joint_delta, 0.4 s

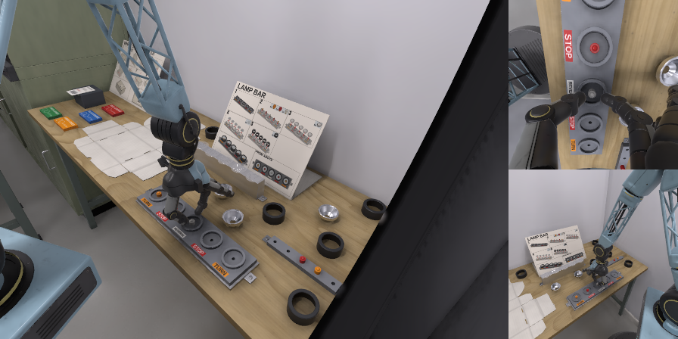R joints 27 23 8 139 -11 16 16, 461 -148 911, 4 -2 -100, 90 -43 4, 26, tips 0 -26 176, 30 124 157, 0 23 178, -30 125 157. Torso joints 528. Camera -55 -470 1487, 79 22 -58, 30 -95 4

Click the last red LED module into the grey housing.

R576465527478522558427501t500500500i500500500m500500500r500500500
